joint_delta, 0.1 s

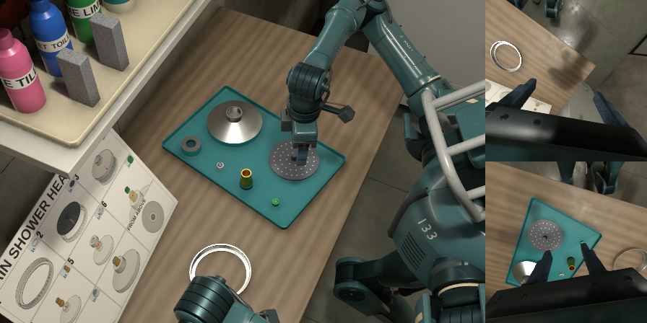R joints 123 48 -95 118 -62 96 -116, 352 -169 152, 0 0 -100, -12 99 0, 55. L joints 144 43 -126 74 -56 105 -157, 471 332 261, 0 0 -100, 0 100 0, 110. Torso joints 244. Base. Camera 382 638 1221, 7 -58 -81, -99 -10 -1

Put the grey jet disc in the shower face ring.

R464582478536443493420474 L500501500502499499501500 B500500500
